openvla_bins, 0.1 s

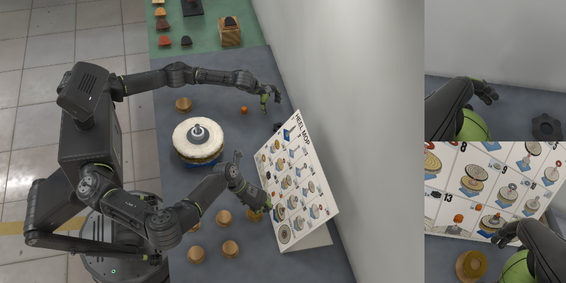R 151 226 1442, 2 59 81, 96 22 -19, 62, tips 15 8 125, 24 85 125, 6 85 125, -10 40 66, -21 39 59. L 251 -152 1726, 25 73 64, -67 61 -43, 70, tips 15 -4 124, 24 -89 125, 6 -89 125, -10 -40 66, -21 -39 60. Base. Camera 2182, -2 -60 -80

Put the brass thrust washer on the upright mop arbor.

128 128 128 128 128 128 166 128 128 128 128 128 128 128 128 128 128 128 128 128 128 128 128 128 128 128 128 128 186 128 128 128 128 128 128 128 128 128 128 128 128 128 128 128 128 128 128
